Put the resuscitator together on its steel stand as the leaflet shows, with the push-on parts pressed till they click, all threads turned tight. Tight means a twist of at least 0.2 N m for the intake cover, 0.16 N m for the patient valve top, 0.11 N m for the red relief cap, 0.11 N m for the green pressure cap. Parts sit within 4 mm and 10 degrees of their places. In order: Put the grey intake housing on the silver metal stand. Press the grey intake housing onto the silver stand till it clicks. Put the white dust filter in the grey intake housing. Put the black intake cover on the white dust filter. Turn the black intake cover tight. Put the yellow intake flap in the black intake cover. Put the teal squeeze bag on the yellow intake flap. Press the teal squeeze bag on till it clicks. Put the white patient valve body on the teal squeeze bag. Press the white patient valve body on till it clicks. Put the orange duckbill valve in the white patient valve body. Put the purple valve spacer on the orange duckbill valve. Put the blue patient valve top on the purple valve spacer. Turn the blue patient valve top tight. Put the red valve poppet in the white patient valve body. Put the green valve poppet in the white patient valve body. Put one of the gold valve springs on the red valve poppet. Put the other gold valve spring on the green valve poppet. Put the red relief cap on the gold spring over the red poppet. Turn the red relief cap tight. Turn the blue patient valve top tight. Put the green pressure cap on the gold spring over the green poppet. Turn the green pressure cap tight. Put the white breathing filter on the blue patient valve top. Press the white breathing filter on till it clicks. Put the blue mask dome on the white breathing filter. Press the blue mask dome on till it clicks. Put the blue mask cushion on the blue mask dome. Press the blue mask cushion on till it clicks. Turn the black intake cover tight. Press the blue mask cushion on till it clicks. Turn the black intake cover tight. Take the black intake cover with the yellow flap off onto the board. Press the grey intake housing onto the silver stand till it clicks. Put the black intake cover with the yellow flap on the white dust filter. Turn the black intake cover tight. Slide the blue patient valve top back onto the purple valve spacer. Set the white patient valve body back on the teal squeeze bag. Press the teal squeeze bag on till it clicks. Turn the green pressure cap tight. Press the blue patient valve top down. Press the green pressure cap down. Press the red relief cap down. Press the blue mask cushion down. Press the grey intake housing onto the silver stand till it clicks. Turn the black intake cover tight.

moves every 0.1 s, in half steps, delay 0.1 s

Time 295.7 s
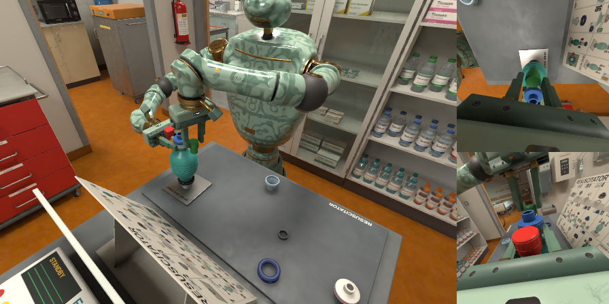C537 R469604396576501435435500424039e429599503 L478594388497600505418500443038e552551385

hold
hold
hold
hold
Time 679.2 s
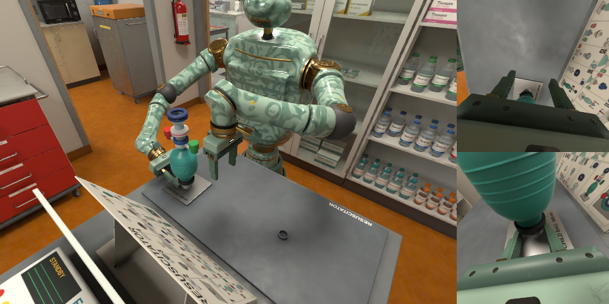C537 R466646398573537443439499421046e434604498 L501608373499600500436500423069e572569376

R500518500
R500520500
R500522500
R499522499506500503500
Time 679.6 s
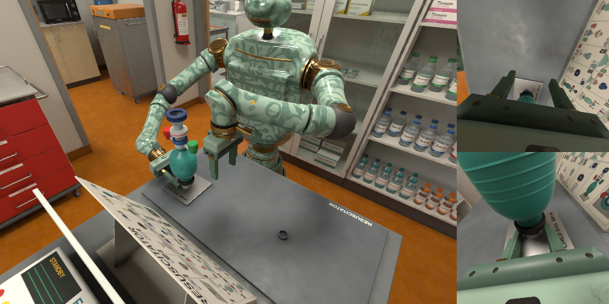C537 R466647398573535442438499421045e435605498 L501608374499600500436500423069e572569376

R499522499
hold
hold
R499516499
R500512500
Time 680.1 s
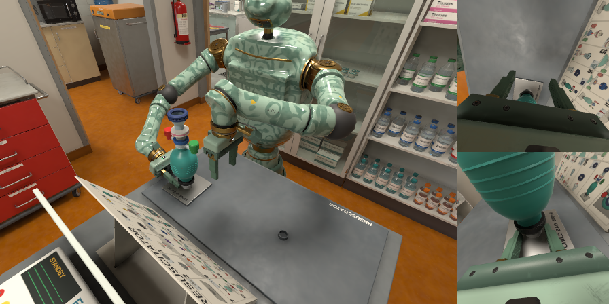C537 R466647398574535442439500421045e435605497 L501608374499600500436500423069e572569376

R500508500
R500504500
R500502500503502503500
R501498501
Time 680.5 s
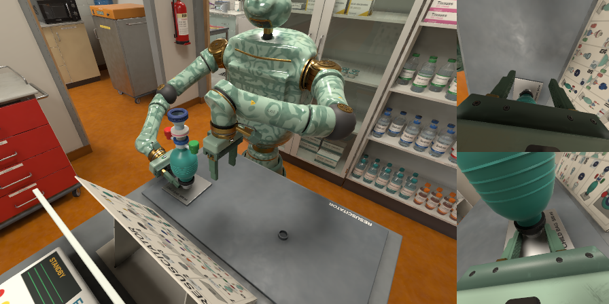C537 R466647398573537443439499421045e434604498 L501608373499600500436500423069e572569376

hold
hold
R501498501500500500500
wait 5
R501496501
hold
R501494501
hold
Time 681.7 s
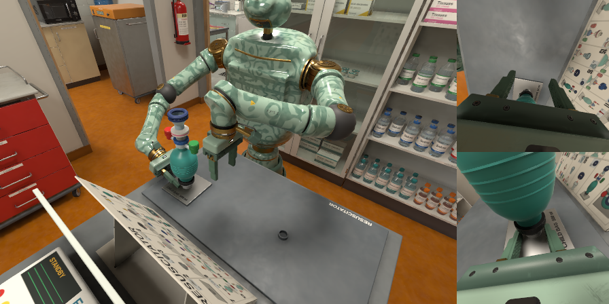C537 R466647398573538443438499421045e434604498 L501608373499600501436500423069e572569376

R501492501
hold
hold
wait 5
R501494501499500499520
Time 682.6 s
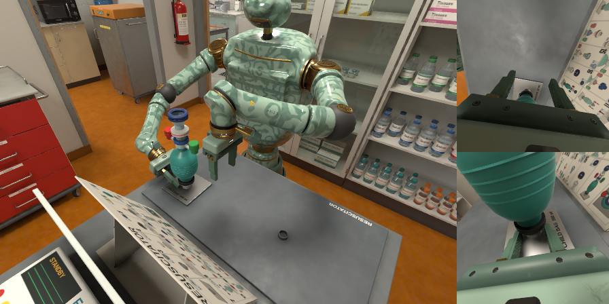C537 R466647398572539443438499421045e434603498 L500608373499600501436500423069e572569376

R501498501
hold
hold
hold
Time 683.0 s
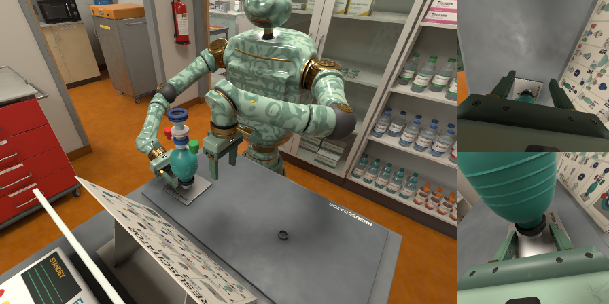C537 R466646398573538443438499421065e434604498 L501608373499600500436500423069e572569376

hold
hold
R500498500
R503492497501498501500
R507484496500496500500
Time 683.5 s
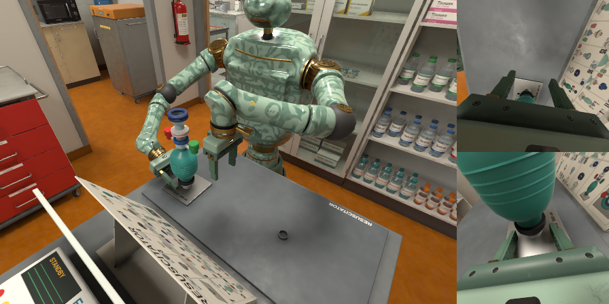C537 R467646398573538443439499421065e434603498 L501608373499600500436500423069e572569376

R511480495500494500500
R513482493500494500500
R513484493499492501500
R511486495500492500500
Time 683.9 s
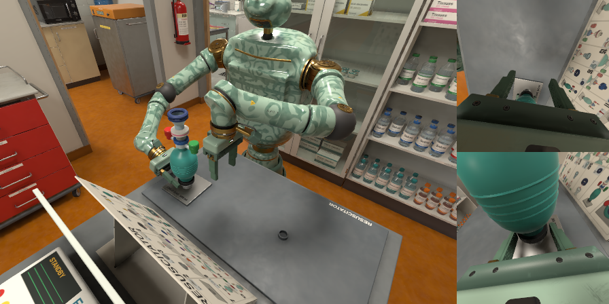C537 R469643396575538446442499418065e434601495 L501608373499600500436500423069e572569376

R506492497500496500500
hold
hold
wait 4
R500498500500500500497
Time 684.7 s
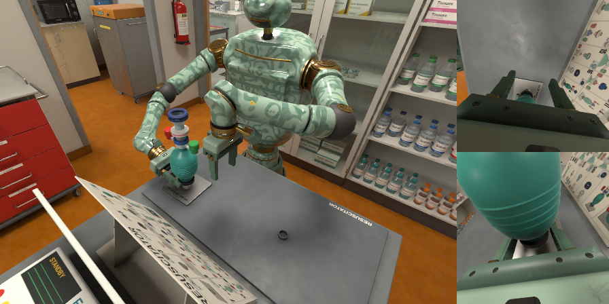C537 R469642396576538448444499417065e435601494 L501608373499600500436500423069e572569376

R500498500500500500496
R501498501500500500497
hold
R501500501500500500497
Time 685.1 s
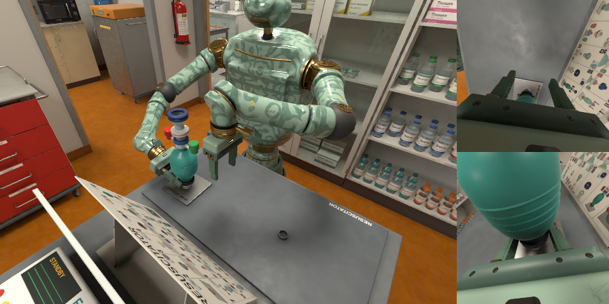C537 R469642396576538448444499417059e435601494 L501608373499600500436500423069e572569376

hold
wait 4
R500500500500504500500
R500500500500510500500
R500500500500512500500
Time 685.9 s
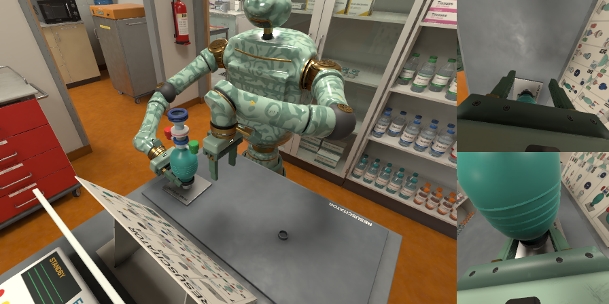C537 R469642396575538446442499418057e434601495 L501608373499600500436500423069e572569376

R500500500500512500500
hold
hold
hold
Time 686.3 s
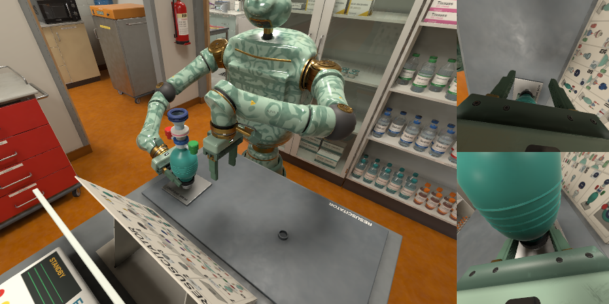C537 R470642396572538442438499422058e433602497 L501608373499600500436500423069e572569376

R499500501501502501500
hold
hold
hold
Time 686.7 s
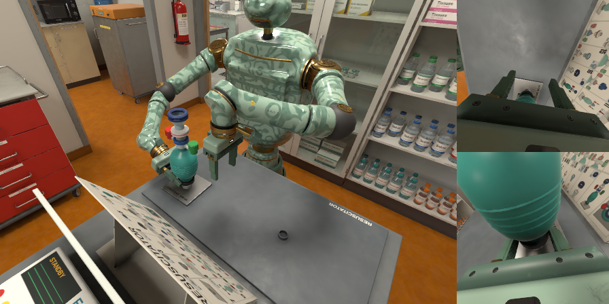C537 R470642396572538442437499422057e433602497 L501608373499600500436500423069e572569376

R500500503500502500507
hold
R500498500500500500500
hold
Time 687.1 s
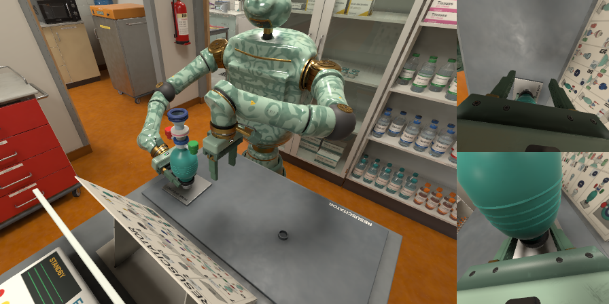C537 R469642396571538441437499423064e433602498 L501608373499600500436500423069e572569376

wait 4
R501498501
hold
hold
hold
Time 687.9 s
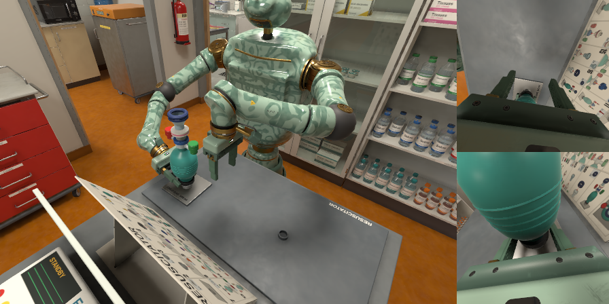C537 R469642396571538441437499422064e433602498 L501608373499600500436500423069e572569376

L500500500500460500497
L500498500500422500500e504484499
L501498501500404500500
L500498503500402500500
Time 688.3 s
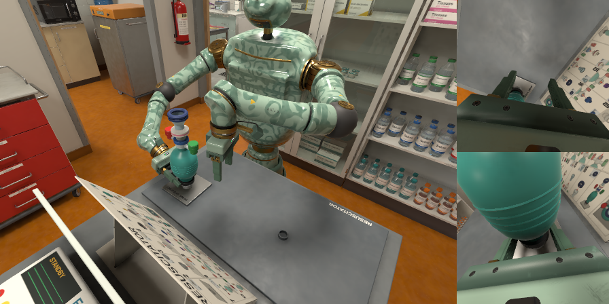C537 R469642396571538441437499422064e433602498 L501608373499600500475500403066e573566376

L500498500500400500500
L501498501501402501500
L501498501501402501500
L501498501500402500500
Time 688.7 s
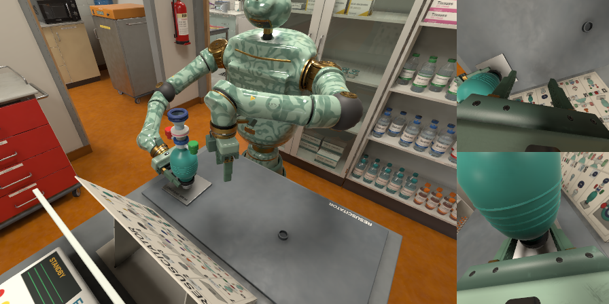C537 R469642396571538441437499422064e433602498 L501608373499600500545501411066e574559376

L500498503500402500500
L500498503500402500500
L500498500501402501500
L500498500501402501500
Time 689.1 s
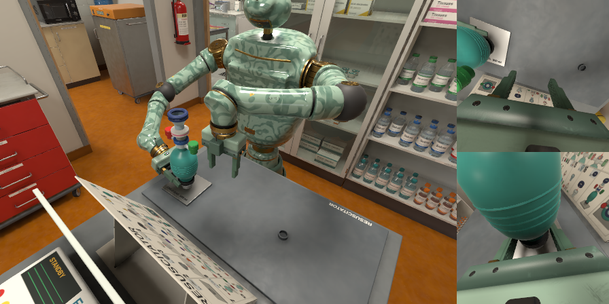C537 R469642396571538441437499422064e433602498 L501608373499600500593501462066e574553377

L501498501500402500500
L500500503503406500500
L494510508513434505500
L488522511521464513500
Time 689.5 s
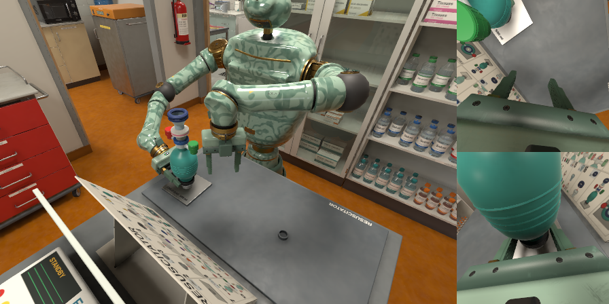C537 R469642396571538441437499422064e433602498 L500609374498600503597502523066e574549378

L485528514526480519500
L484528515528482521500
L484528518529482519500
L484528515528484518500
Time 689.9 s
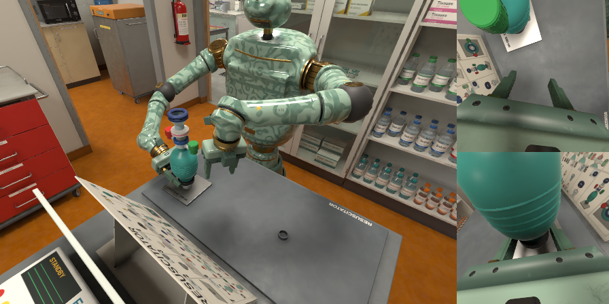C537 R469642396571538441437499422064e433602498 L497615377483596521592508538066e578557376

L484528515526484519500
L484528515526482519500
L484526515526482519500
L483526514526484519500
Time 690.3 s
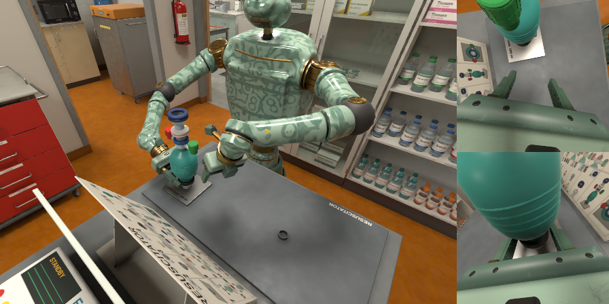C537 R469642396571538441437499422064e433602498 L493621380467587536585511551066e582566374

L483526514528482521500
L484524515528482521500
L484524515526482519500
L481524515528484518500
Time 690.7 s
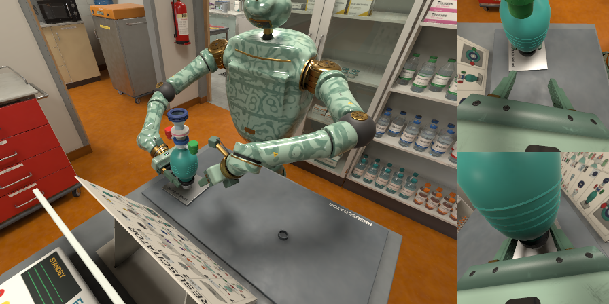C537 R469642396571538441437499422064e433602498 L489626383451573547576510564066e586575375

R496504504500502500500 L480522514526482519500
R491508508500504500500 L480520514528482521500
R490514510499504499500 L478518515528482521500e514562515
R490516510499504499500 L477518516526482519500e509568519
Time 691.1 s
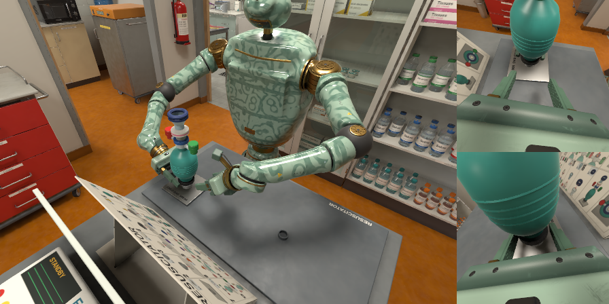C537 R468643397570538440435499424064e433603500 L485630385436555553567506574066e589586377

R491518508500506500500 L473518518524484516500e502568523
R493514507 L470520520521486513500e495564524
R497508506 L462524527514490509500e481558524
R500502503500502500500 L458526531e470544520
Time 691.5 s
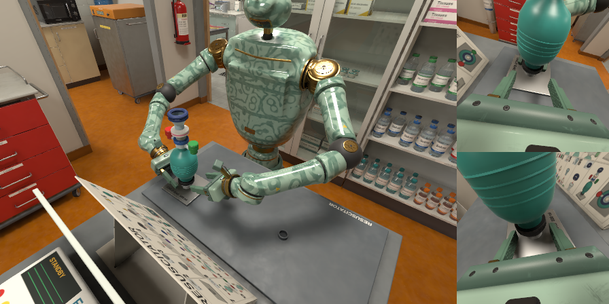C537 R467646398569538438433499426064e433605502 L478635390426541554559500581066e587600381

L462520527
L474514519
L488508511
hold
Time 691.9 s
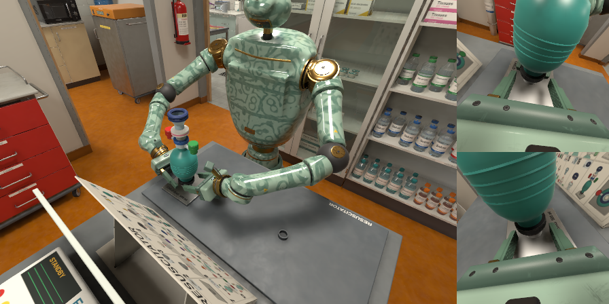C537 R467646398568538437433499426064e433605502 L472638394426540553558500581066e582603384

hold
hold
hold
R500500500
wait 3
L493498507
L484498512
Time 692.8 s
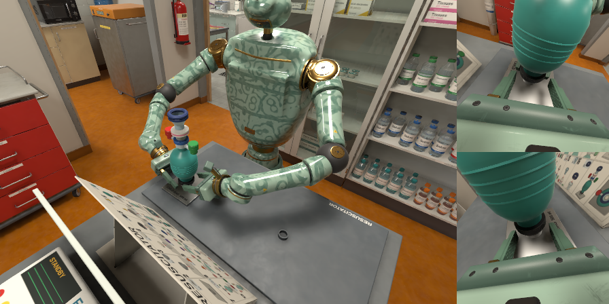C537 R466647398568538437433499426064e433605502 L472638394425540553558500581066e582603384

L480500514500500503500
L481500512
L484500512
L486498511
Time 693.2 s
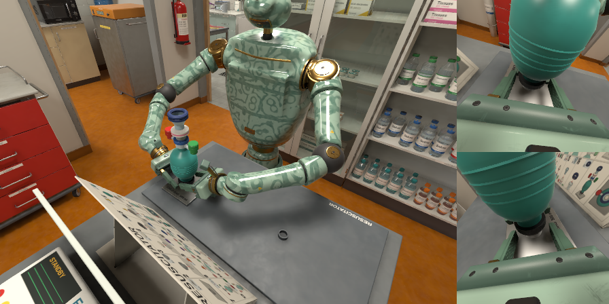C537 R466647398568538437433499426064e433605502 L468638397425539553558501581066e579604384

L490500507
L496500504
hold
hold
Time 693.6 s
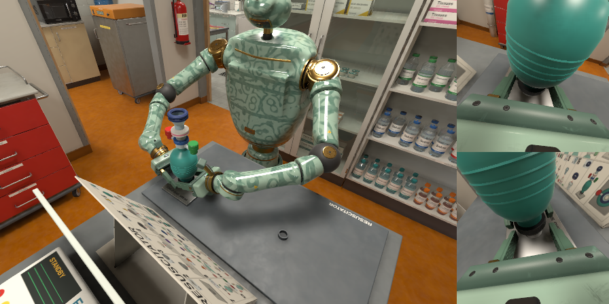C537 R466647398568538437433499426064e433605502 L466638398425539553558501581066e578604385

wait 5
R501498501500500500497 L500498500500500500497
R501498501500500500496
L499498501500500500497
hold
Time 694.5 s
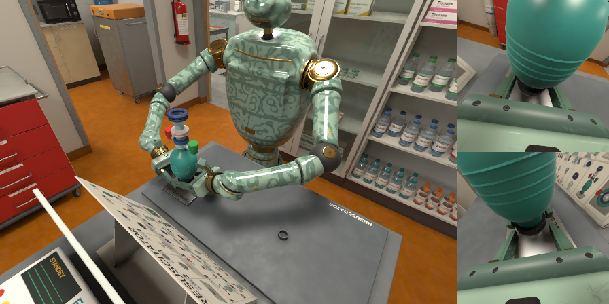C537 R467646398568538437433499426064e433605502 L466638398425539553558501581060e578604385

L501498501500500500497
R500500500500500500497
L501500501499500501497
R501498501500500500497
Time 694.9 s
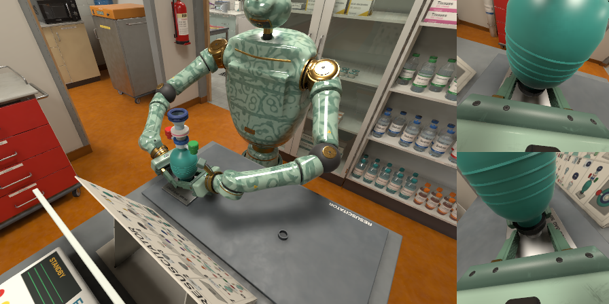C537 R466647398568538437433499426057e433605502 L466638398425539553558501581057e578604385

R501498501
R501500501500500500497
hold
R500498500500500500497
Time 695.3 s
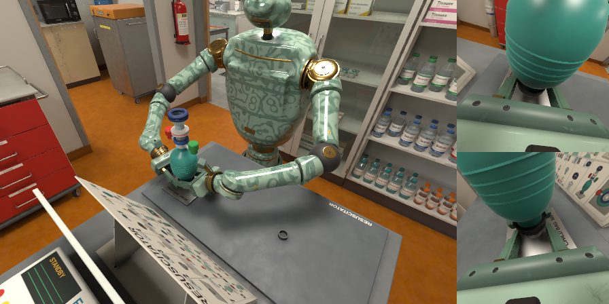C537 R467647398568538437433499426051e433605502 L466638398425539553558501581057e578605385

R500498500
R500498500500500500497
hold
L501500501500500500500
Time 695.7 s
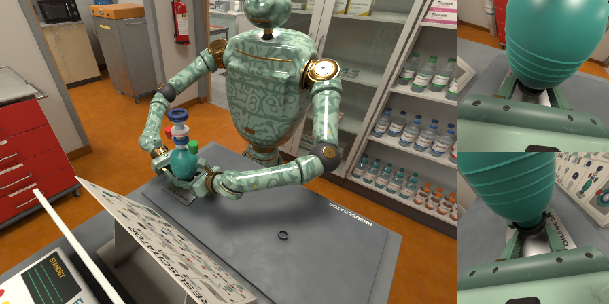C537 R466647398568538438433499426047e433605502 L466638398425539553558501581057e578605385

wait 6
R501498501500500500490
R501498501500500500490
R501498501500500500490
hold
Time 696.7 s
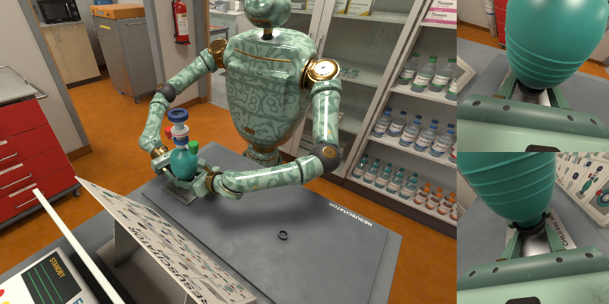C537 R466647398568538438433499426046e433605502 L466638398425539553558501581057e578605385

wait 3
R501498501500496500500
R501498501500492500500
R501498501501490499500
R503496500501488499500
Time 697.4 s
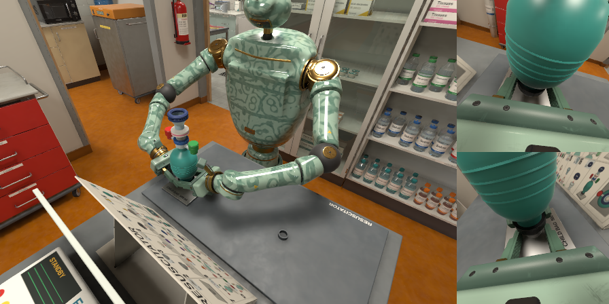C537 R466647398570538440435498424046e433604500 L466638398424539553557501582057e578605385

R503496500501488499500
R501496499500488497500
R503496500500490497500
hold
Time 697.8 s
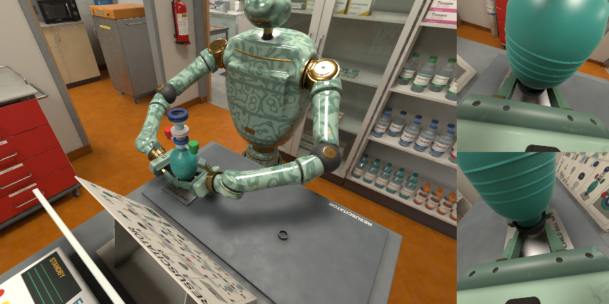C537 R466647398573538444439499420045e434604498 L466638398424539552557501582057e578605385

R503496500500496500500
hold
hold
L501500501500504500511
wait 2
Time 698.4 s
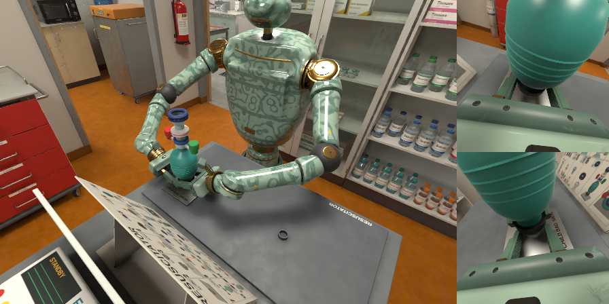C537 R466647398574538444440499420045e434604497 L466639398425539553558501582068e578605385

hold
hold
R503498500500500500500
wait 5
R503496500
R503494500
hold
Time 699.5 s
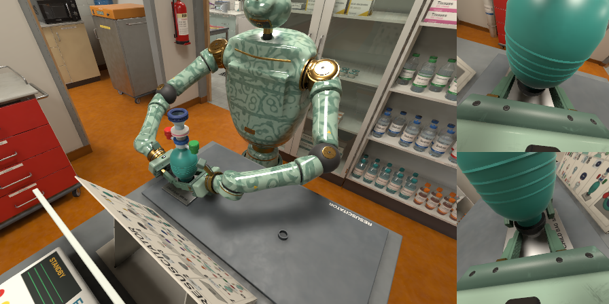C537 R466647398574538445441499420045e434603497 L466638398425539554558501581068e578605385

R503492500
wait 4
R503494500
R503496500
R503498500
hold
hold
